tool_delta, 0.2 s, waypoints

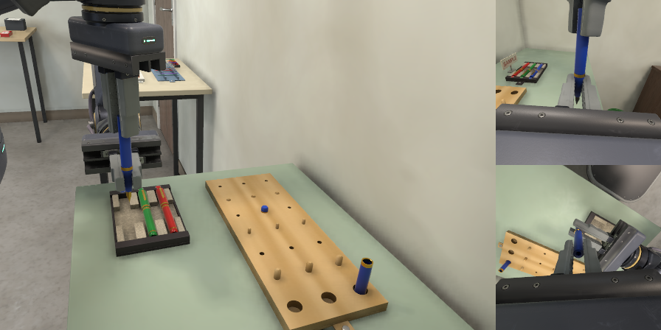R -145 163 440, 0 100 1, -81 0 59, 14. L -144 239 438, 35 0 -94, -94 0 -35, 10. Base. Camera 374, 3 43 90, 100 -6 0

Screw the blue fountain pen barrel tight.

R500500500500500500512 L500500500500500500490 B500500500
